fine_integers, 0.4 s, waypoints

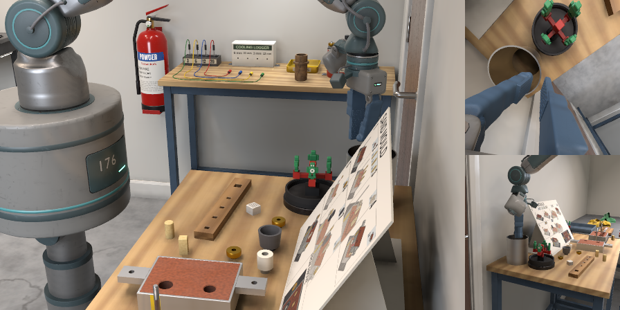R 676 193 143, 0 0 -100, -71 71 0, 19. Camera 912 -981 582, -38 84 -38, 91 40 -3
67551,19324,14327,12050,-28995,-37,1933

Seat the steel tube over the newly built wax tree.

67795,19037,9770,11939,-29074,53,1933
